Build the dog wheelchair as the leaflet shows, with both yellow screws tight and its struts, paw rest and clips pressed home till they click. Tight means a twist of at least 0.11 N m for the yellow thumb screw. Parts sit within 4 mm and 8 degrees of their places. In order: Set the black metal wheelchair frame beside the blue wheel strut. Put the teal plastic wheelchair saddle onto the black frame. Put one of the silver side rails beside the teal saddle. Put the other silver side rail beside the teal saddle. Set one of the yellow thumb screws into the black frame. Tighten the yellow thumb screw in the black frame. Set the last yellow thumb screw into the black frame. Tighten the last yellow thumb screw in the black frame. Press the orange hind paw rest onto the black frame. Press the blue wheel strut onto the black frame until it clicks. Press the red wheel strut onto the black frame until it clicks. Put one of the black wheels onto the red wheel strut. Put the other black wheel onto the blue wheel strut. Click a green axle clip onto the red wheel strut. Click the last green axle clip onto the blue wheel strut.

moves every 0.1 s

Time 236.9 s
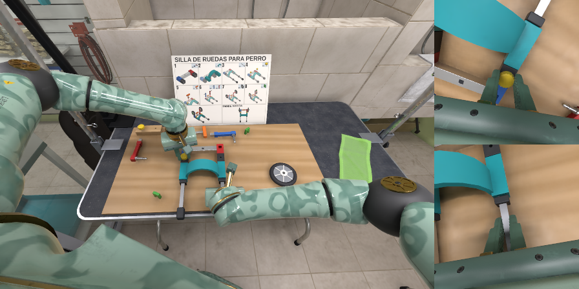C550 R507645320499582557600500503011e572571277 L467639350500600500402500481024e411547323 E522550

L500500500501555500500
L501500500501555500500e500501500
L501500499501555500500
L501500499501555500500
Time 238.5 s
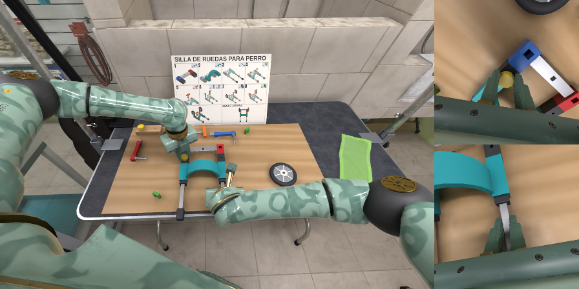C550 R507645319499582557600499503011e572571277 L467639351499600501585500553024e410552322 E522550

L501500498500523499500
L501500498500536499500e499500499
L501500498500549499500
L501500498500554499500
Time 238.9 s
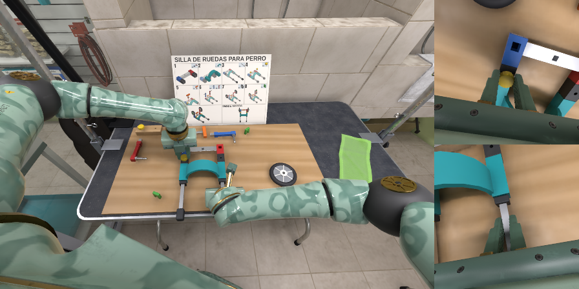C550 R507645320499582557600499503011e572571277 L467639351499600501600501503024e410552322 E522550

L501500498500555499500
L501500498500555499500
L500500498500555499500e498501499
L500500499500555500500
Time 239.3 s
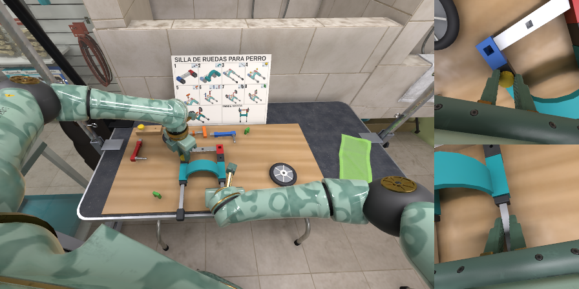C550 R507645320498582556600500503011e572571277 L468639350500600501570501429024e409553321 E522550

L499500499500548500500
L499500499500528500500
hold
hold
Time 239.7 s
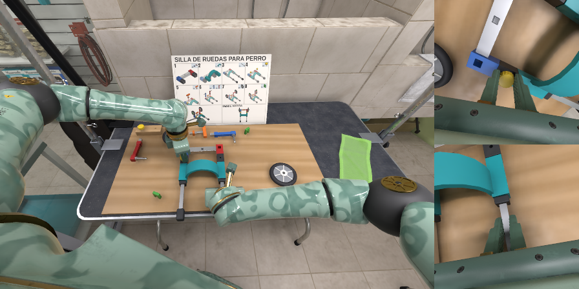C550 R507645320498583556600500503011e572571277 L468639350500600501532501405024e409554321 E522550

L499500500500500500510
hold
L500500500500499500500
L500500500500484500500
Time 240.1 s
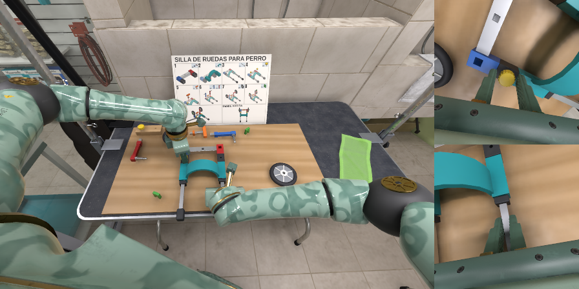C550 R507645320499582557600500503011e572571277 L467639350500600501532500405034e409554321 E522550

L500500499499463500500
L500499499499450500500
L501499500500447500500e502495502
L501499500500447500500
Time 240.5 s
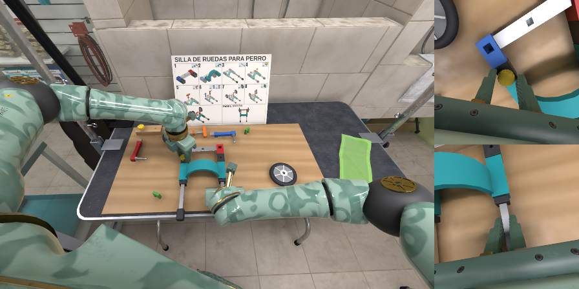C550 R507645320499582557600500503011e572571277 L467639350500600500583500445034e409553321 E522550

L500500500499447500500
L499500500499447500500
L500499500500447500500
L501499499500447500500e502495502
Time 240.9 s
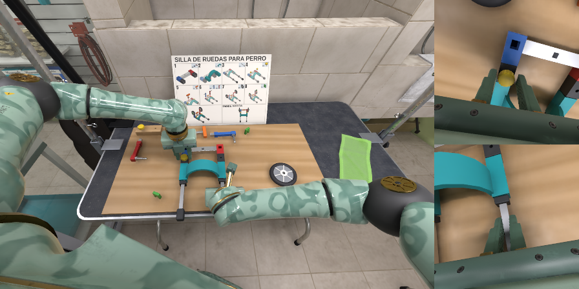C550 R507645320499582557600500503011e572571277 L467639350500600500598500521034e409553321 E522550

L500500499499447500500
L500500499499447500500
L500499500500447500500
L500499500500447500500
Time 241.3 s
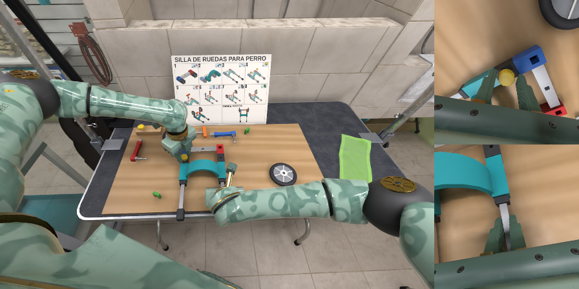C550 R507645320499582557600500503011e572571277 L467639350500600500562500579034e410551322 E522550

L500500499499447500500
L500500499499447500500e502495502
L500500500499447500500
L501499500500447500500
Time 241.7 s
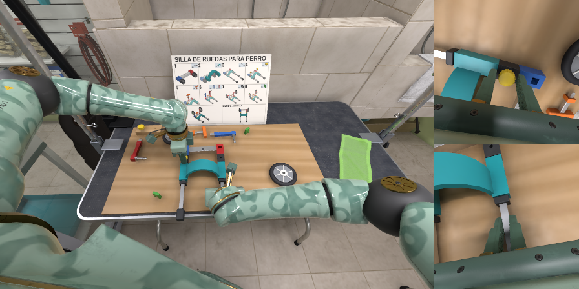C550 R507645320499582557600500503011e572571277 L467639350500600500487500599034e411550323 E522550

L500499499500447500500
L500500499499448500500
L499500500499447500500e503496502
L500499500500447500500
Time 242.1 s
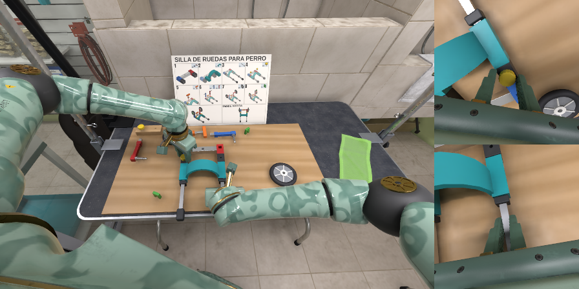C550 R507645320499582557600500503011e572571277 L467639350500600500415500552034e411549323 E522550

L501499500500447499500
L500500499499447499500
L499500499499448500500
L500499500500463500500
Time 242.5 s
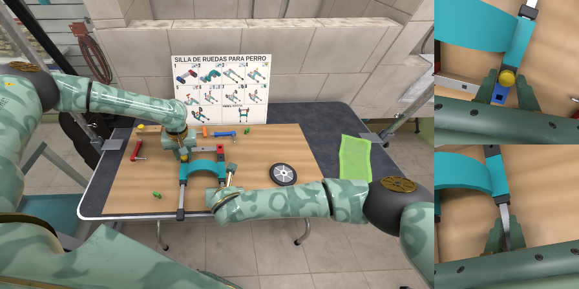C550 R507645320499582557600500503011e572571277 L467639350500600500403500476034e411548323 E522550

L500499500500484500500
hold
hold
L500500500500500500466
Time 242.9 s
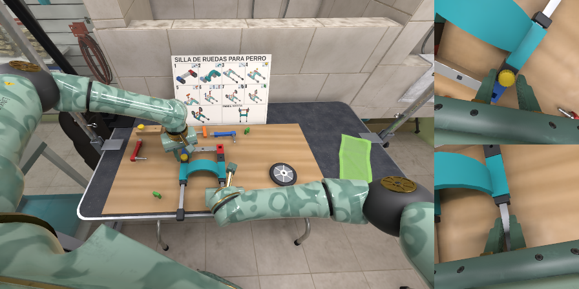C550 R507645320499582557600500503011e572571277 L467639350500600500407500463034e411548323 E522550

Le502497501
hold
hold
L501499499500501500500
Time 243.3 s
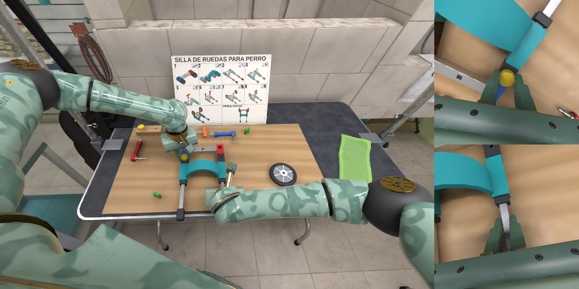C550 R507645320499582557600500503011e572571277 L467639350500600500407500462024e412547324 E522550

L501499499500516500500
L500499499501537500500
L500499499501550500500
L500500500500553500500
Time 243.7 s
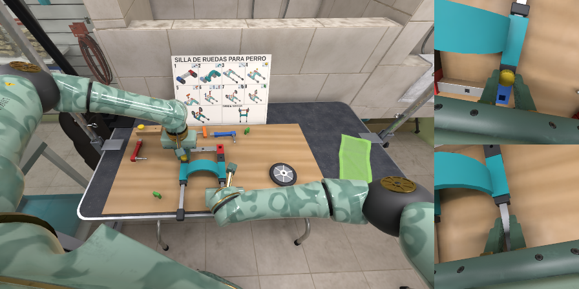C550 R507645320499582557600500503011e572571277 L467639350500600501400500508024e411548323 E522550

L500500500500553500500
L500499499501553500500e499501500
L500499499501553500500
L500499500501553500500
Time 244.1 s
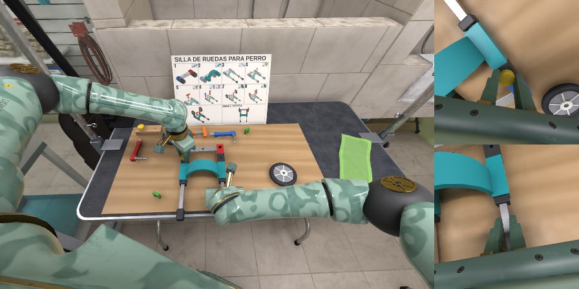C550 R507645320499582557600500503011e572571277 L467639350500600500436500577024e411549323 E522550

L500499500501553500500
L500499500501553500500
L501499499500553500500
L501499499500553500500e500500500
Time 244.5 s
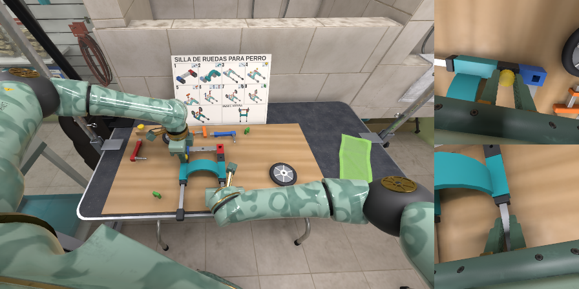C550 R507645320499582557600500503011e572571277 L467639350500600500500500600024e410551322 E522550

L500499499501543500500
L500499500501529499500
L500499500500520499500
L500499500500518500500
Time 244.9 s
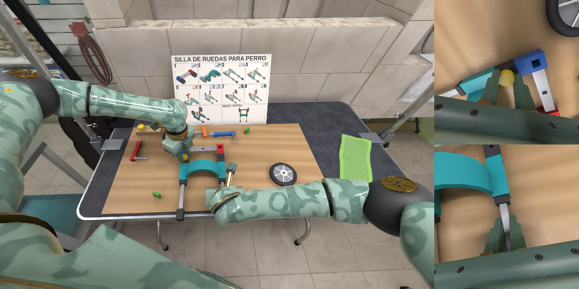C550 R507645320499582557600500503011e572571277 L467639350500600500556500583024e410551322 E522550

L501499499501517500500
L501499499501518500500
L500499499500528499500
L500499500500542499500
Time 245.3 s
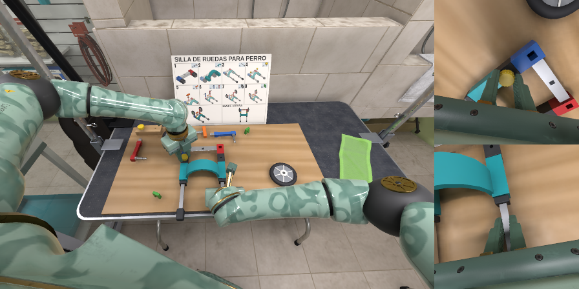C550 R507645320499582557600500503011e572571277 L467639350499600500575500566024e410552322 E522550

L500499500501550499500
L501499500501553499500e499500499
L501499499501553499500
L501499499501553499500
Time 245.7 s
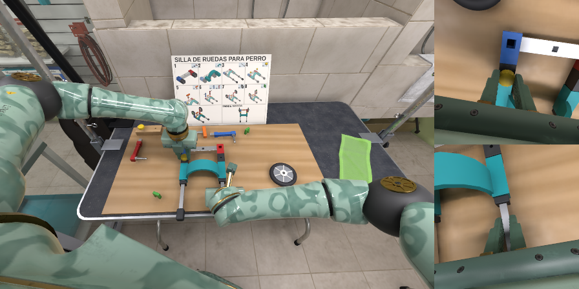C550 R507645320499582557600500503011e572571277 L467639350499600500599501488024e410553322 E522550

L500499499501553499500
L500499500500553499500
L500499499500553499500e498500499
L500499499500553499500
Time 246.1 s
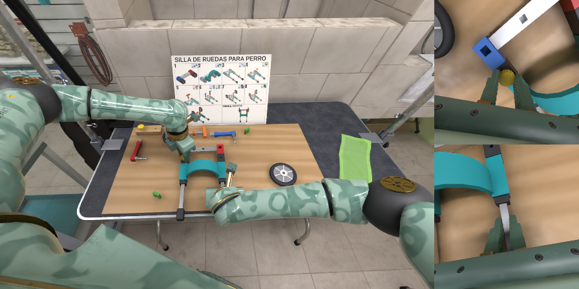C550 R507645320499582557600500503011e572571277 L467639350500600500561501421024e409554321 E522550

L500499499500538500500
L500499500500516500500
hold
hold
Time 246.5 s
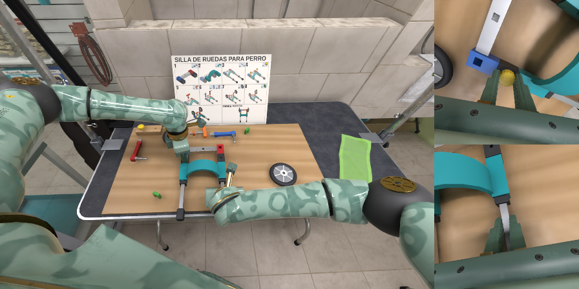C550 R507645320499582557600500503011e572571277 L467639350500600500531500405024e409554321 E522550

L500499499500500500510
hold
L500500500500499500500
L500500500500484500500
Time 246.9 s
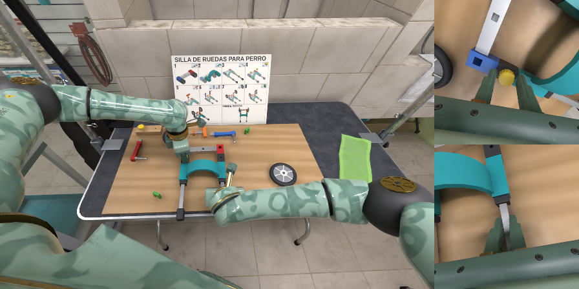C550 R507645320499582557600500503011e572571277 L467639350500600500531500405034e409554321 E522550

L500500500500463500500
L500500499500451500500
L500500499500447500500
L500499500499447499500e501495502
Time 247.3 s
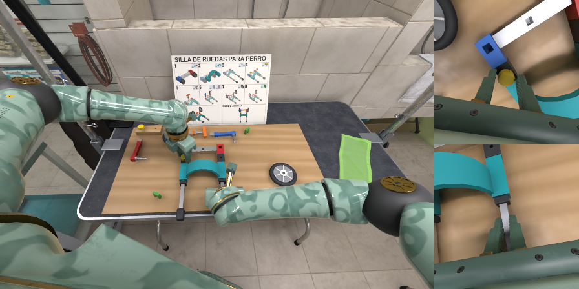C550 R507645320499582557600500503011e572571277 L468640350500600501582501443034e409554321 E522550

L500499500499447499500
L500499500500447500500
L500500499500447500500
L500500499499447500500
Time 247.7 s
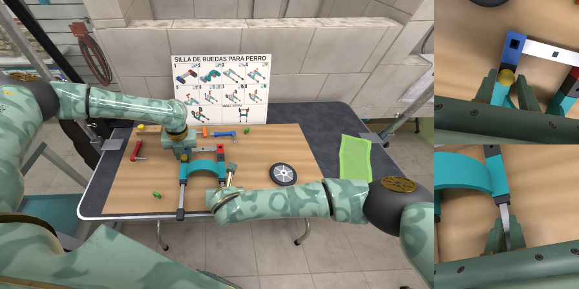C550 R507645320499582557600500503011e572571277 L468639350500600501598499519034e409552321 E522550

L500500500499447500500
L500499500499447500500e503495502
L500500499499447500500
L500499500499447500500
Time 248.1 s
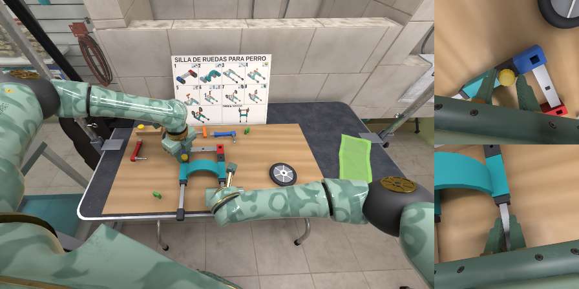C550 R507645320499582557600500503011e572571277 L468640350500600500555499584034e410551322 E522550

L500500500499447500500
L500499500500447500500
L500499499500447500500e502496502
L500500499499447500500
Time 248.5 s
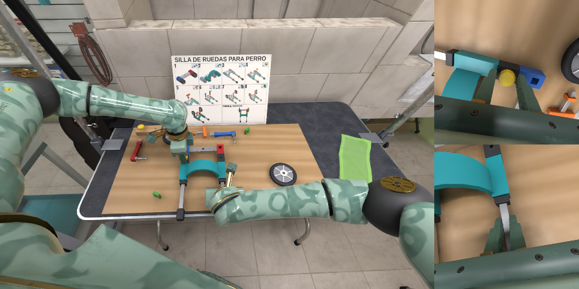C550 R507645320499582557600500503011e572571277 L467639350500600501479499598034e410550322 E522550

L500500500499447500500
L500500500499447500500
L500499499499448500500
L500499499500448500500e502495502
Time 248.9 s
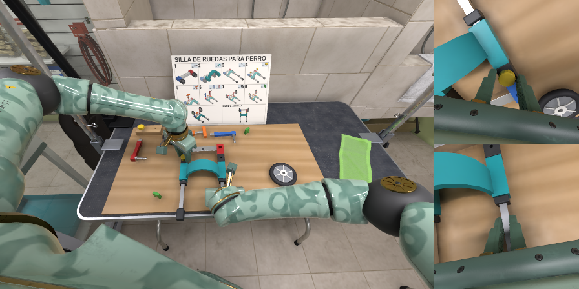C550 R507645320499582557600500503011e572571277 L467639350500600500421500562034e411549323 E522550

L500500499500447500500
L500499500499447500500
L500499500499447500500
L500500500500463500500
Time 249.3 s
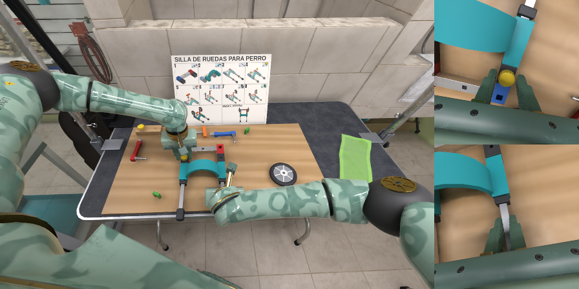C550 R507645320499582557600500503011e572571277 L467639350500600500403500478034e412548323 E522550

L500500500500484500500
hold
hold
L500499499500501500466
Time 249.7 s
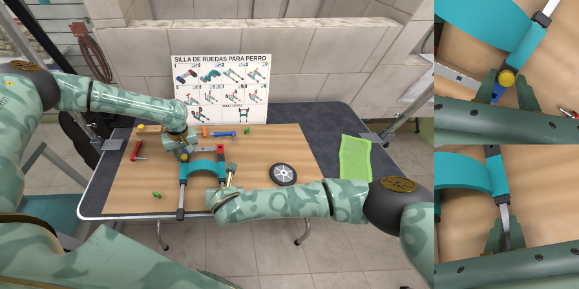C550 R507645320499582557600500503011e572571277 L467639350500600500407500464034e412548323 E522550

hold
hold
hold
hold
L500500500501515500500
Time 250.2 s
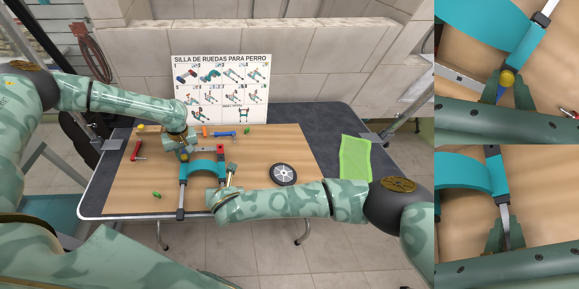C550 R507645320499582557600500503011e572571277 L467639350500600500407500464024e412548323 E522550

L500500500501537500500e500500500
L500500500501550500500
L500499500500552500500
L500499500500542500500
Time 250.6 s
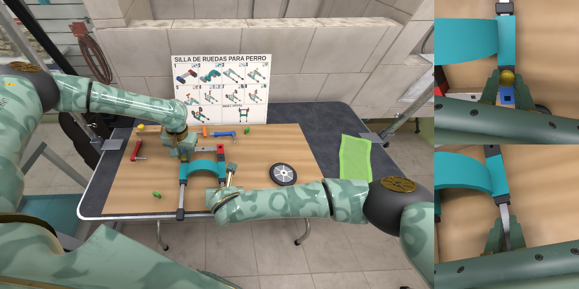C550 R507645320499582557600500502011e572571277 L467639350500600500404500528024e411548323 E522550

L500500500501528500500
L500500499501520500500
L500499499500518500500
L501499500500518500500
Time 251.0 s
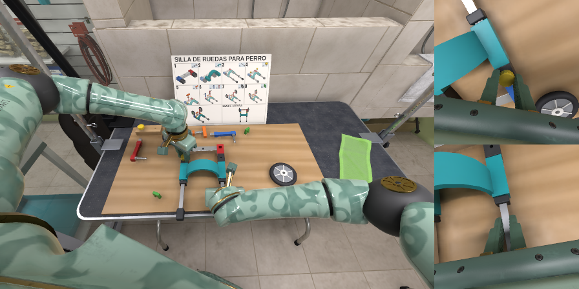C550 R507645320499582557600500503011e572571277 L467639350500600500420500560024e411549323 E522550

L501499500500518500500
L500499499501528500500
L500500499501542500500e499500499
L500500499500550500500
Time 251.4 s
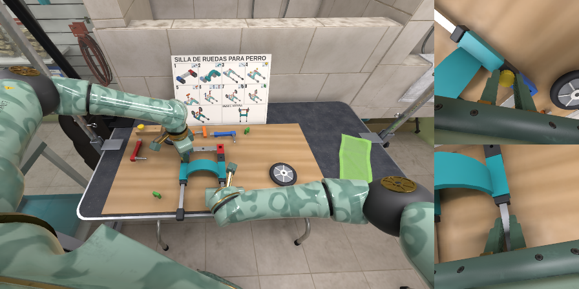C550 R507645320499582557600500503011e572571277 L467639350500600501454499589024e410550322 E522550

L501499500500552500500
L501499499501553500500
L501499499501553499500
L501499499500553499500
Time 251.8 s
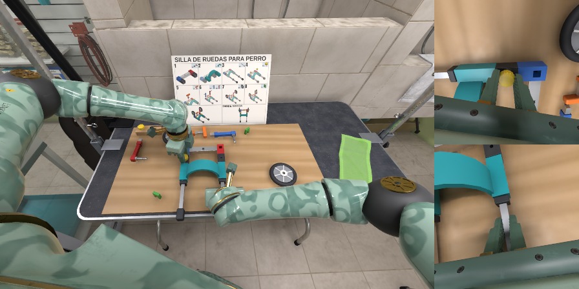C550 R507645320499582557600500503011e572571277 L467639350500600501530500595024e410551322 E522550

L501499499500553500500e500500500
L501499499501553500500
L501499499501553499500
L500499499500553499500
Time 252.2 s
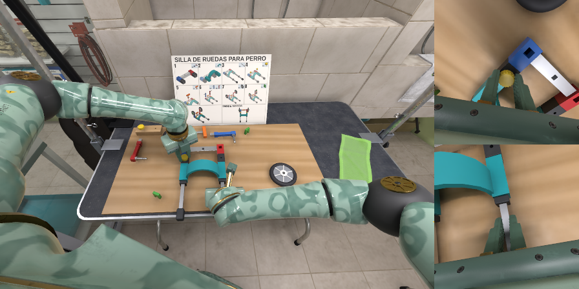C550 R507645320499582557600499503011e572571277 L467639350499600500589501546024e410552322 E522550

L500499499500553499500
L501499499501543499500
L501499499501529499500e499499500
L501499499500520499500
